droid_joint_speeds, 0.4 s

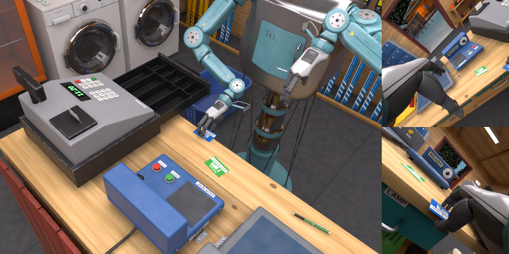R joints 42 23 -100 98 -29 -82 106, 428 -66 3, 48 -2 -88, 88 -2 48, 42, tips 15 18 124, 21 75 126, 4 75 125. L joints 82 57 -53 139 71 -105 72, 372 215 357, 0 0 -100, -100 0 0, 96, tips 15 12 123, 21 -106 124, 4 -106 125. Torso joints 473. Camera 1220 548 1021, -53 -47 -70, -69 72 4

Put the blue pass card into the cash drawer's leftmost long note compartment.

[0.01, 0.01, 0.01, 0.00, -0.02, 0.02, 0.01, 0.73, 0.000, 0.012, 0.000, 0.000, -0.019, 0.000, 0.000, -0.016, 0.000, 0.00, 0.00, 0.00, 0.00, 0.00, 0.00, 0.00, 0.00, 0.000, 0.000, 0.000, 0.000, 0.000, 0.000, 0.000, 0.000, 0.000, 0.000]
